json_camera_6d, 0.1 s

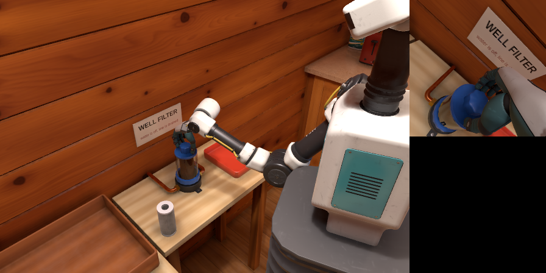R -77 43 1255, 3 82 58, -78 -34 52, 58, tips 15 10 124, 21 83 125, 4 83 126, -13 83 121, -27 86 109. Base. Camera 956, -4 -81 -58
{"arm": {"position": [-0.077, 0.043, 1.255], "rotation": [-0.626, 0.462, -0.629, -0.780, -0.344, 0.523], "gripper": 0.058, "thumb": [0.015, 0.010, 0.124], "index": [0.021, 0.083, 0.125], "middle": [0.004, 0.083, 0.126], "ring": [-0.013, 0.083, 0.121], "little": [-0.027, 0.086, 0.109]}, "base": [0.000, 0.000, 0.000]}

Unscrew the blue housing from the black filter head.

{"arm": {"position": [-0.078, 0.042, 1.256], "rotation": [-0.934, 0.232, -0.270, -0.354, -0.529, 0.771], "gripper": 0.058, "thumb": [0.015, 0.010, 0.124], "index": [0.021, 0.084, 0.125], "middle": [0.004, 0.083, 0.125], "ring": [-0.013, 0.083, 0.121], "little": [-0.027, 0.086, 0.109]}, "base": [0.000, 0.000, 0.000]}
